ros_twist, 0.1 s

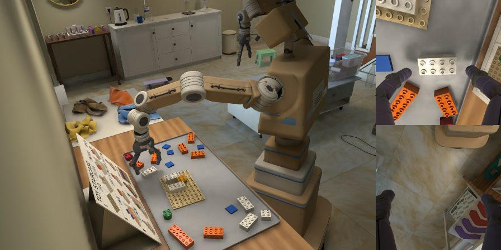R 348 -213 272, 0 0 -100, 0 100 0, 126, tips 0 -74 146, 0 74 147. L 404 609 46, 0 0 -100, 34 94 0, 81, tips 0 49 146, 0 -48 146. Base. Camera -360 1306 814, 53 -69 -50, -82 -57 -8

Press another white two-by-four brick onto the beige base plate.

right_twist: {linear: {x: 0.000, y: 0.000, z: 0.000}, angular: {x: 0.00, y: 0.00, z: 0.00}}
right_gripper: {position: 0.126}
right_thumb: {thumb_x: 0.000, thumb_y: 0.000, thumb_z: 0.000}
right_index: {index_x: 0.000, index_y: 0.000, index_z: 0.000}
left_twist: {linear: {x: -0.002, y: 0.006, z: -0.040}, angular: {x: 0.00, y: 0.00, z: 0.00}}
left_gripper: {position: 0.081}
left_thumb: {thumb_x: 0.000, thumb_y: 0.000, thumb_z: 0.000}
left_index: {index_x: 0.000, index_y: 0.000, index_z: 0.000}
cmd_vel: {linear: {x: 0.000, y: 0.000}, angular: {z: 0.00}}
